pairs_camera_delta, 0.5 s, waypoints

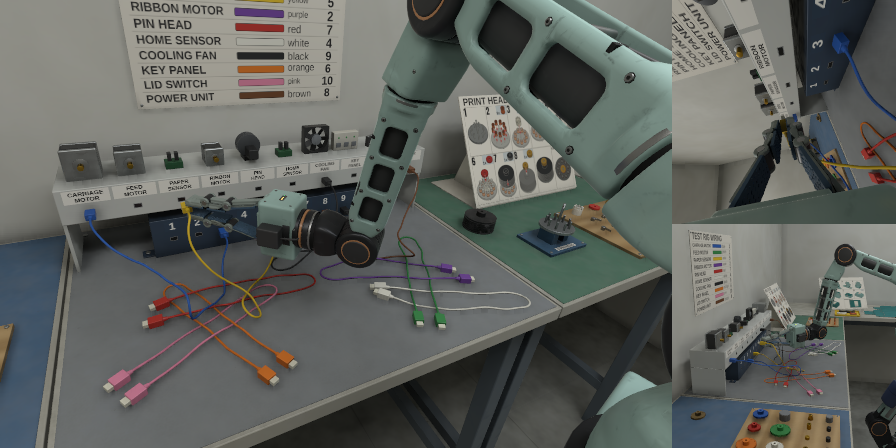R -231 -26 675, -96 -18 22, -5 87 49, 11. Base. Camera 1263, 6 -87 -49

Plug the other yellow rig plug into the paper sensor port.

position x=-26 y=-6 z=+53 rotation rx=-0.3 ry=+0.0 rz=+0.3 grip=-11 | base forward=+0 left=+0 turn_left=+0.0
